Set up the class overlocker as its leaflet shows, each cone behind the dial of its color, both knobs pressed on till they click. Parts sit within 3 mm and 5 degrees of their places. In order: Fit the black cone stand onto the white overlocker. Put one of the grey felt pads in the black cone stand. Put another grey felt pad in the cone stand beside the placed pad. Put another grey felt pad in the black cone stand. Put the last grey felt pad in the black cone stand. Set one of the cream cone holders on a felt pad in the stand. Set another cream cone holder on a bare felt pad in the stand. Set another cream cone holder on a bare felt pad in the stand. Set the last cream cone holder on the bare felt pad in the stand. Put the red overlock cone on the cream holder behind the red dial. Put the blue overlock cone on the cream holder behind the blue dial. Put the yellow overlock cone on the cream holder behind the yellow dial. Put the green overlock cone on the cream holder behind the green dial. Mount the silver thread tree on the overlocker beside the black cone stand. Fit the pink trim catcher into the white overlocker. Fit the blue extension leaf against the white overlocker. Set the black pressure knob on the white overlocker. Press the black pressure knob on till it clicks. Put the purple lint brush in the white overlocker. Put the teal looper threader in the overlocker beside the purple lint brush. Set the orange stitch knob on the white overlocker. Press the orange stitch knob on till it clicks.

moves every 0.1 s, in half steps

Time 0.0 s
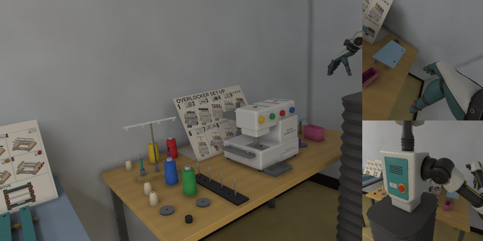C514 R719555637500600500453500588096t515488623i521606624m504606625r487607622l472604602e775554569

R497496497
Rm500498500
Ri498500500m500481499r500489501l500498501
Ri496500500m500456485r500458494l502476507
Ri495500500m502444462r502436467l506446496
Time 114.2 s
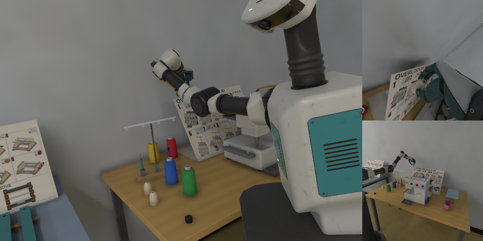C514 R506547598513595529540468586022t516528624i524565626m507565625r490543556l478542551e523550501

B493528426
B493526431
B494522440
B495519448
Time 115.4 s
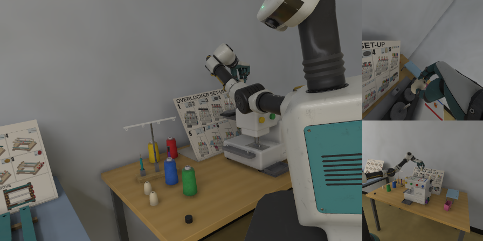C514 R571547592521595524563468570022t516528624i524565626m506565625r490543556l478542551e559550495

hold
hold
hold
R518498501500496500500
R540500508500492500500
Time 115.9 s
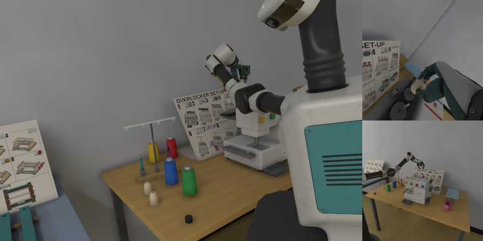C514 R572547592521595524563468571022t516528624i524565626m506564625r490543556l478542551e559550495

R561506514500488500500
R564510517499486501500
R546514510499490501500
R518514501
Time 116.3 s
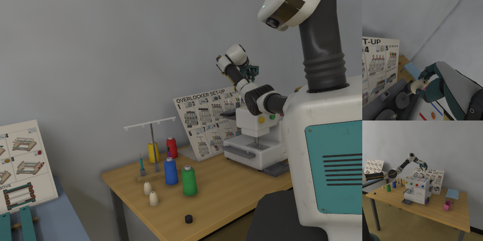C514 R583549596519595525557469576022t516528624i524565626m506564625r490543556l478542551e569553496

hold
hold
R503496494
hold
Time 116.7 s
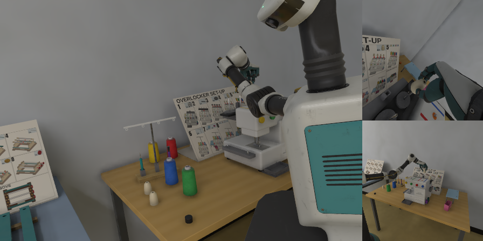C514 R582551596519595525557469576022t516528624i524565626m506564625r490543556l478542551e570554496

hold
hold
hold
R501498496499498501500
R501500496497498503500
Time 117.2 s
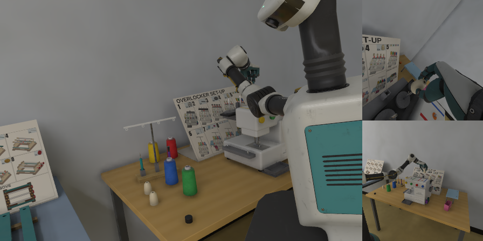C514 R583551596518595524556469577022t516528624i524565626m506564625r490543556l478542551e570554496

R503500494496500504500
R503500494493500504500
R503504494
R503510494
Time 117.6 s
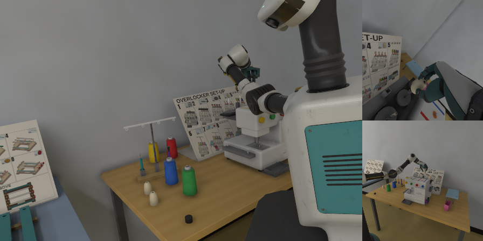C514 R583552596516596521557474578022t516528624i524565626m506564625r490543556l478542551e569552497

R503518494
R503526494
R501542496
R501558496
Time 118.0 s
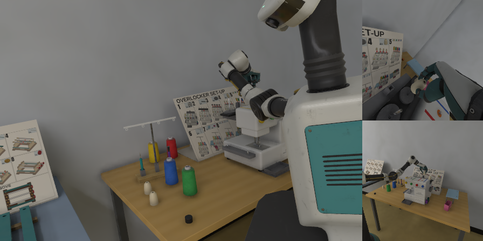C514 R583560596516596521557473578022t516528624i524565626m506564625r490543556l478542551e573558496

R501562496499500501500
R503554494
R503536494
R503520494t501512497i499493498m501497499
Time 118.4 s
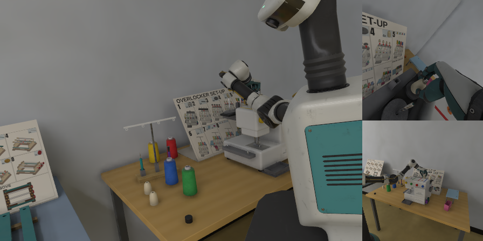C514 R583570596516597521557474578022t516528624i524565626m506564626r490543556l478542551e580565495

Rt500504499i500498499m500499499
Rt500499500i500501500m500501500
Rt500497500i500503500m499503500
Rt500495500i500505500m500505500
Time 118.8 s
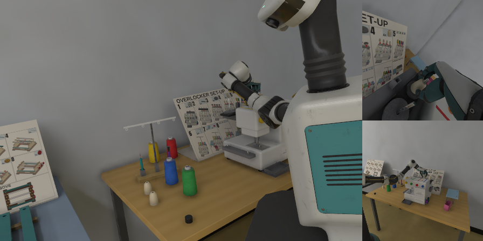C514 R583570596516597521557474578027t515525625i524568626m506567626r490543556l478542551e580565495

Rt500491500i500510500m500510500r500500503l500498504
Rt500493500i500507500m501507500r500499503l500499503
Rt500496500i500504500r500498507l501498506
Rr500499503l500500503
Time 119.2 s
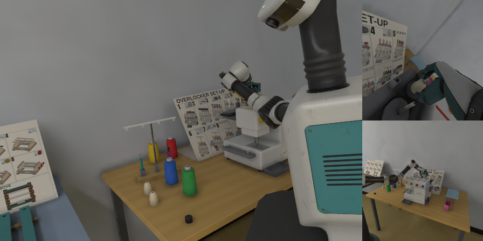C514 R583570596516597521557474578042t515518625i524575626m506574626r490541561l478540555e580565495

Rt500501500i500499500l500500503
Rr500500502l500500502
hold
hold
R501476496r500500502l501500501
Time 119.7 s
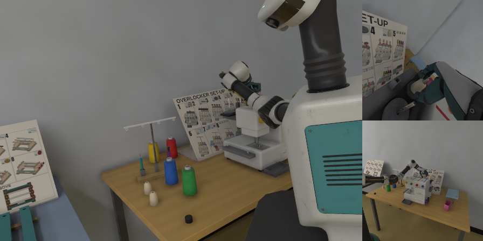C514 R583570596516597521557474578040t515519625i524574626m506574626r490541563l478540558e580565495

R501454496t500498500i500502500m500502500r500500502
R498428493r500500502
R491418492501496501500i500502500m500502500l500499501
R463426484503490503500r500499501
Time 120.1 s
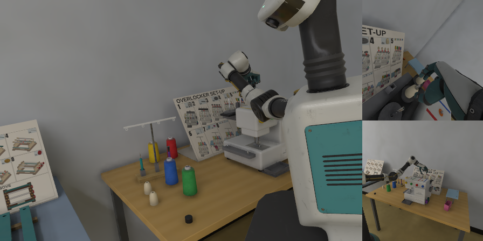C514 R581557595514597521556475579044t515518625i524576626m506576626r490541565l478539559e573558496

R433442475503484503500t500499500
R406462463501482501500
R396474456500482503500
R391488449499482501500
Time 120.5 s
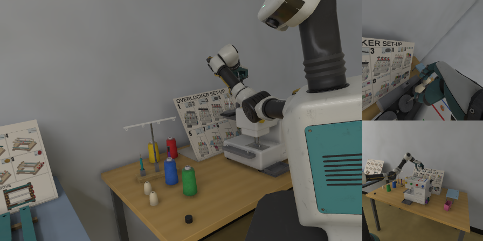C514 R563551589510597523547475585045t515517625i524576626m506577626r490540566l478539560e565558495

R393496445497482503500
R392504439496480502500
R398508436496482502500
R399516432497482500500
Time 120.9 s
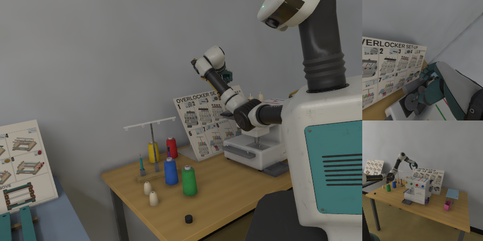C514 R542552577507597522536477590045t515517625i524576626m506577626r490540566l478539560e557564492

R404520433496482502500
R405528429496482502500
R409530427496482502500
R412536427496482499500
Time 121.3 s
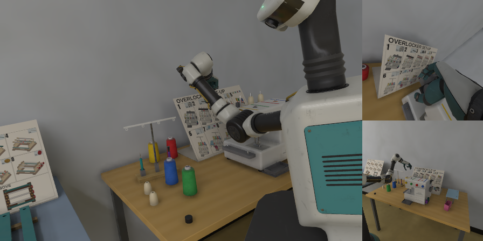C514 R523558564504598521525479594045t515517625i524576626m506577626r490540566l478539560e549573486

R413538426494482500500
R417540424494484500500
R419544420496484502500
R423546421496482499500
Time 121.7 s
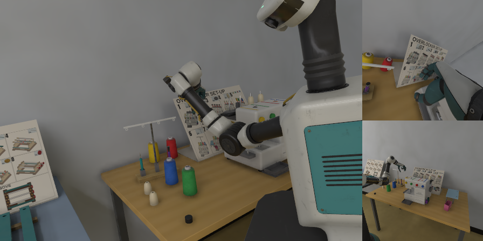C514 R506567549502598519514481597045t515517625i524576626m506577626r490540566l478539560e541581478

R424550420494482500500
R427550420494484500500
R429554418494484500500
R431556418496482499500
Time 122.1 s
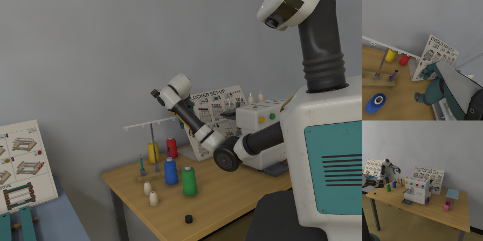C514 R491578534500599515502485599045t515517625i524576626m506577626r490540566l478539560e533590466

R434558418496482499500
R437560418494484500500
R437562418494484500500
R440564418494484500500
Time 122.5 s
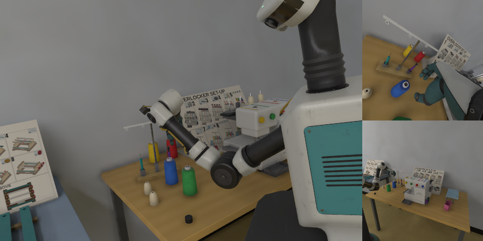C514 R479591518499599512491488599045t515517625i524576626m506577626r490540566l478539560e528598453

R441566417494482500500
R447566416493484499500
R448570415493482499500
R450570416493482499500
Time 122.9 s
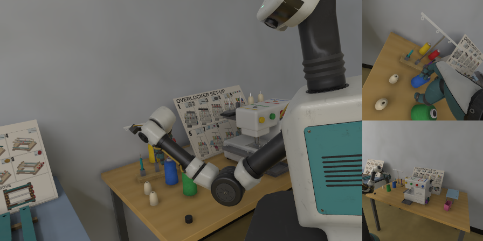C514 R468605502499600508479492598045t515517625i524576626m506577626r490540566l478539560e526604438

R451572418493482499500
R460566426493484499500
R469558437492484500500
R481538459493488499500
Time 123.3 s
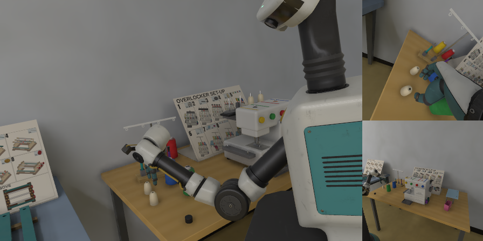C514 R460618488499600502468498595045t515517625i524576626m506577626r490540566l478539560e526608425

R488520478493492499500
R496506490
hold
hold
hold
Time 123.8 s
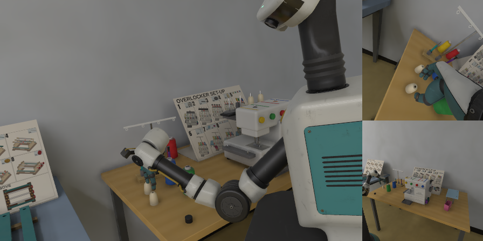C514 R459620487500600500466500594045t515517625i524576626m506577626r490540566l478539560e527608424

R501496499
hold
R501496501
R501496501
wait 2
R501512499
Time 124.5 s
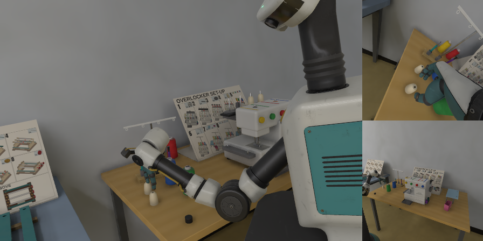C514 R459620487500600500466500594045t515517625i524576626m506577626r490540566l478539560e527608424

R500528497500498500500
R500546497
R499552499501498501500t500506500i500494500m500494500
R500550500
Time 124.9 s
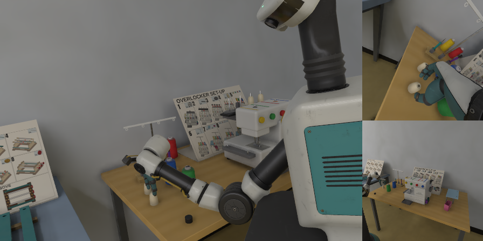C514 R459628487500600500465500594043t515518625i524576626m506576626r490540566l478539560e529610423

R501540499
R501524499t500504499m500498499
R501514496t500501500m500499500
hold
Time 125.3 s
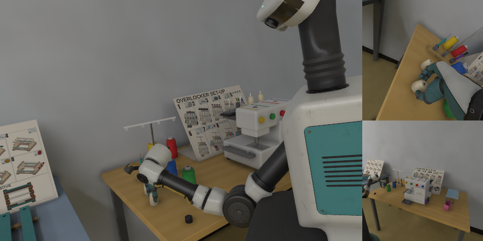C514 R459635487500600500465500594032t515524624i524571626m506570625r490540566l478539560e532612423

R500500497
hold
Rt500505500i500494500m500494500
hold
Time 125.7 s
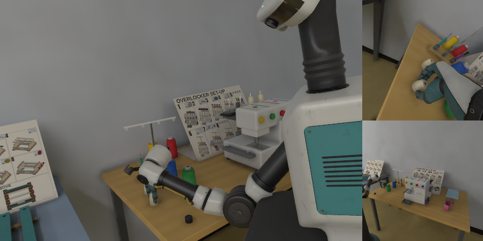C514 R459635487500600500465500594028t515525625i524568626m506568626r490540566l478539560e532612423

Rt500505500i500494500m500494500
Rt500501499i500498499m500499499
Rt501507498i499497499m500497498r500500499l501500499
Rt501513496i499494498m500495497r500500497l501500497
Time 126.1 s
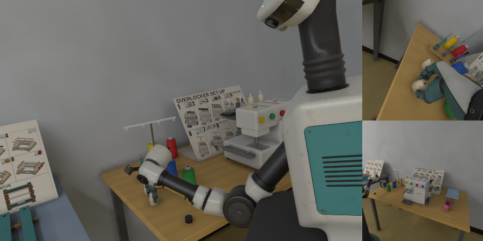C514 R459635487500600500465500594025t515526624i524566625m506565625r490540565l479539559e532612423

Rt501516496i499493498m500494498
Rr500500497
Ri499492498r500500497l501501497
Rm499493498
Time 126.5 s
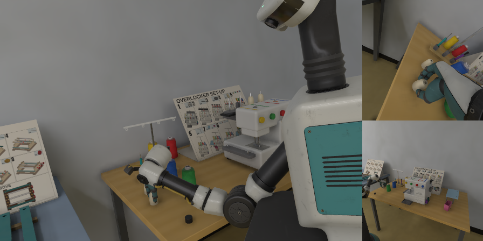C514 R459635487500600500465500594023t515527624i524566625m507565625r490540561l479539556e532612423

Rr500500497
Rt502514497r500501497l500500498
hold
R501492499i498492498m500495498r500501497l500500498
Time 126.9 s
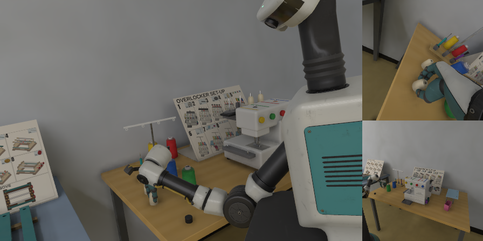C514 R459635487500600500465500594023t515528624i525566625m506565625r490540558l479540553e532612423

R501480499503500500500
R503462503504500501500
R512440520509504505500r499501499l500501499
R521422542512508508500
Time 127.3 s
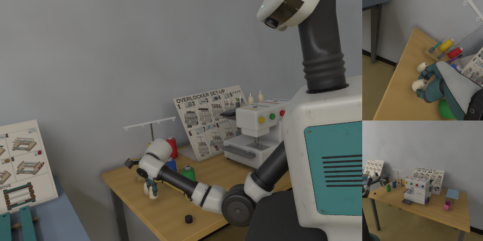C514 R460627490497600504467495594023t515528624i524566626m506565625r490541557l479540552e531612423

R530414559512508508500
R537410566509508505500r500502499l500501499
R544410570507508504500
R547412570506508503500
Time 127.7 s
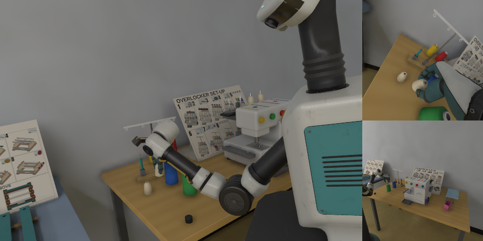C514 R467611504494599510472488595023t515528624i524566626m506565625r490543556l478542551e531609434

R550416570504508504500
R554418568503508503500
R558420569503508503500
R561422569503508503500
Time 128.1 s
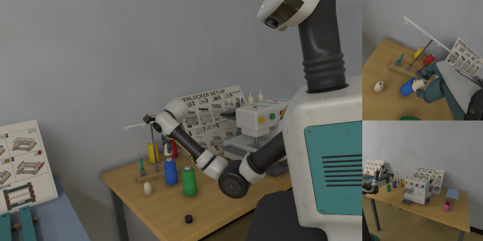C514 R478596518492599512478486596023t515528624i524566626m506565625r490543556l478542551e534605449

R563426568501510501500
R567426569501510501500
R568428568501510501500
R572430566501510501500
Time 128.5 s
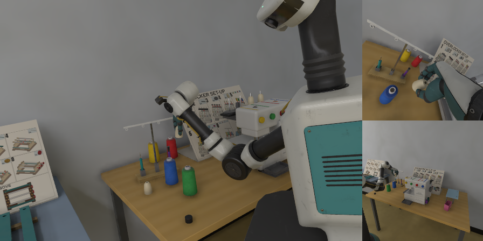C514 R491582532492599514484485598023t515528624i524566626m506565625r490543556l478542551e540597465

R575434566499510501500
R578438566499510501500
R581438566499512501500
R581440563497512500500
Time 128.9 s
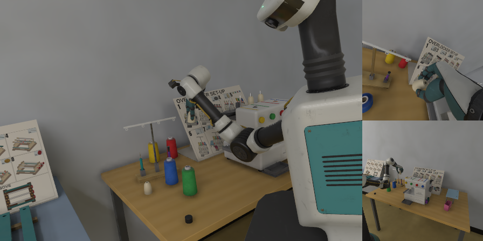C514 R506571545492599513492487599023t515528624i524566626m506565625r490543556l478542551e550588479

R584442563497514500500
R586446563497514500500
R588448561497514500500
R591450561497514500500
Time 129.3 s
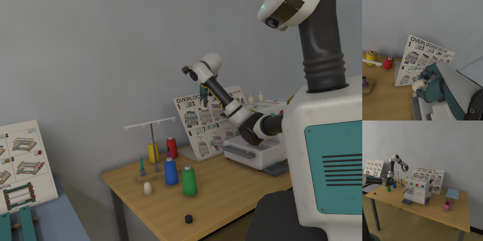C514 R523561558493599511501489599023t515528624i524566626m506565625r490543556l478542551e561577489

R592454560496514499500
R593456561494516497500
R596460558493518496500
R593464556493518496500
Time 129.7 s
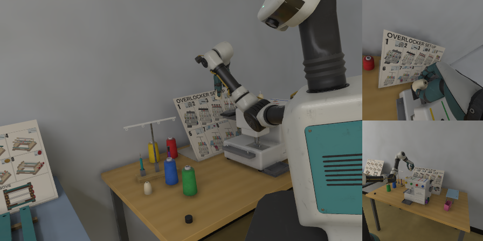C514 R541553570496600506512494599023t515528624i524566626m506565625r490543556l478542551e567566494

R579472545493516493500
R559480531491514492500
R533496515493510493500
R511508503
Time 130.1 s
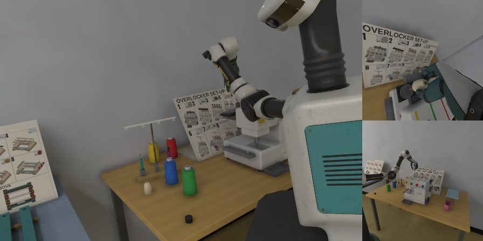C514 R552551576500600500519500598023t515528624i524566626m506565625r490543556l478542551e564557495

hold
hold
R500496497500500500500
hold
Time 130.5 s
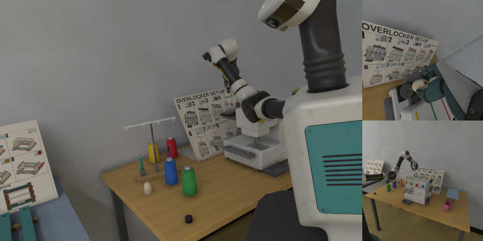C514 R552553576500600501520499598023t515528624i524566626m506565625r490543556l478542551e565558495

hold
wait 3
R501496493
hold
hold
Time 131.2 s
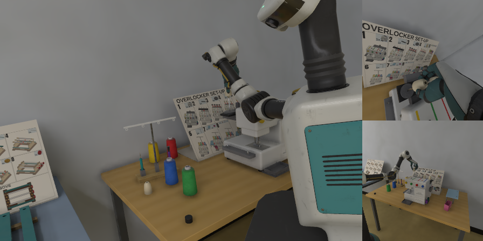C514 R552553575500600501520499598023t515528624i524566626m506565625r490543556l478542551e565559495

hold
R503502494
R504510493
R504514493
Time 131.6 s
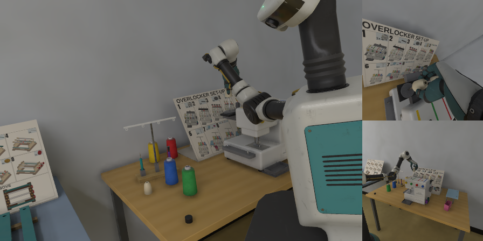C514 R552554575500600501520499598023t515528624i524566626m506565625r490543556l478542551e566560495

R504516496
R501520496
R501530496
R501546496
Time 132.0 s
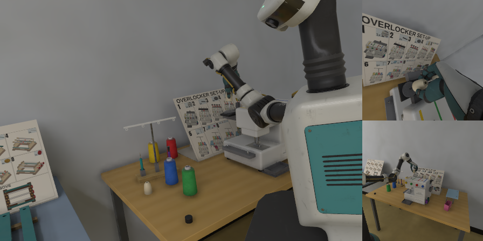C514 R552560575500600501520499598023t515528624i524566626m506565625r490543556l478542551e571564495

R501558496
R501558496
R503544497
R501528496
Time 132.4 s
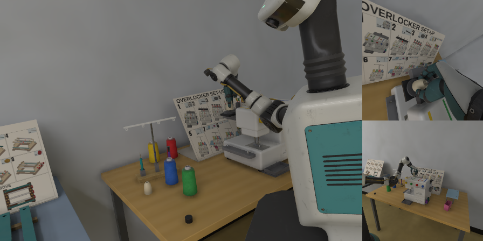C514 R552571575500600501520499598023t515528624i524566626m506565625r490543556l478542551e581569494

R501514496t501510498i499493498m500496499
Rt500503499i500498499m500499499
Rt500499500i500501500m500501500
Rt500497500i500503500m500503500
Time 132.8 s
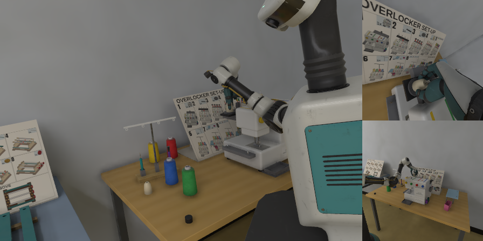C514 R552572575500600501520499598025t515526624i524567625m506566625r490543556l478542551e584570494

Rt500495500i500505500m500505500
Rt500490500i499510500m500511500r500498504l500499504
Rt500492500i500507500m500508500r500499504l500499503
Rt501495500r500498507l501498506
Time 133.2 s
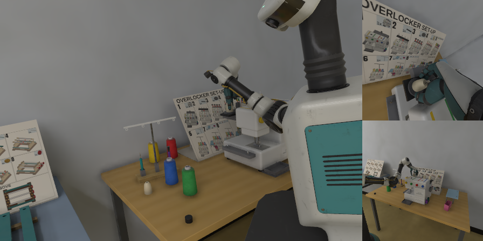C514 R552572575500600501520499598043t514518624i524576626m506575625r490542559l478541554e584570494

Rr500500504l500499503
Rr500500504l500500503
Rr500500502l500500502
Rr500500502
Rt500501500
Rr500500502l501500501
Rr500499501
Rr500499501l501500501
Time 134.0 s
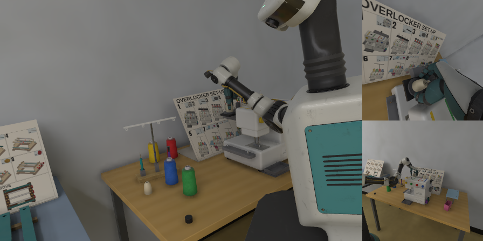C514 R552572575500600501520499598043t515518624i524576626m506576625r490541565l479540559e584570494

R501486496
R501464496
R500438497t500499500i500501500m501501500
R497414494501498499500
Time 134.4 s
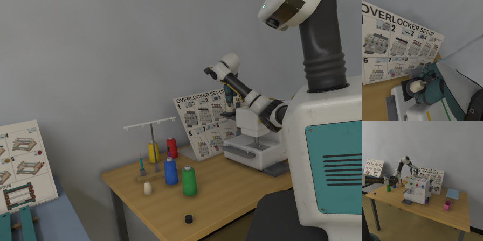C514 R552567575500600501520499598043t515518624i524576626m506576625r490540566l479540559e579568495

R480414489501494499500
R456436480500490500500
R427472469500486500500
R406504460500486500500
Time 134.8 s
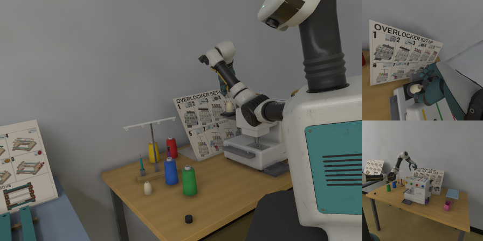C514 R544555572500600501514499599045t515517624i524577626m507577625r490540566l479540559e563562494

R396526453500486500500
R393538447500486500500
R397544446500486500500
R400546443500488500500
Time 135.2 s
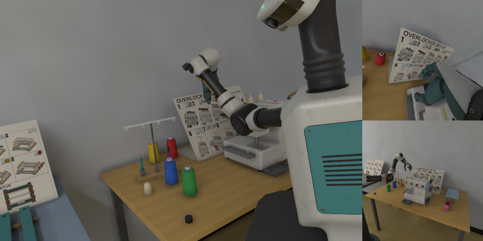C514 R523562563500600501504499600045t515517624i524577626m507577625r490540566l479540559e552569489

R402548443500488500500
R404550442501488501500
R407552441500488500500
R408552440499490501500
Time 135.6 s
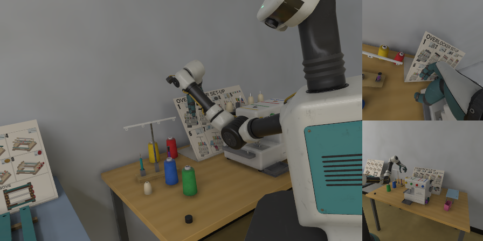C514 R504572552500600501496499600045t515517624i524577626m507577625r490540566l479540559e542578481

R408554437499490501500
R412556436500488500500
R412556433500488500500
R412556433500488500500
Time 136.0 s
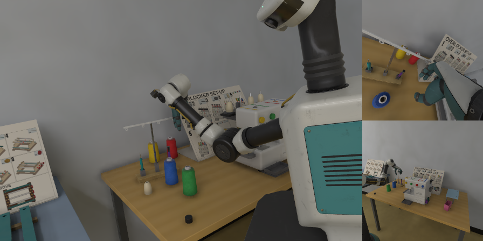C514 R486584540500600501489499599045t515517624i524577626m507577625r490540566l479540559e533585470

R413558431500490500500
R416560429500490500500
R420558430501488501500
R422562428501488501500
